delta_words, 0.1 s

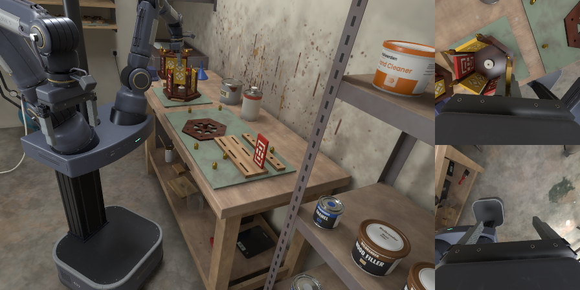R -322 359 614, 0 100 0, -46 0 -89, 110. L -170 439 1593, 14 99 -1, -9 0 -100, 7. Base. Camera 1546, 5 51 86, 100 -10 0

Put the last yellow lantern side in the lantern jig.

R right 0 L down 48 tipaway 0 close 7 B500500500
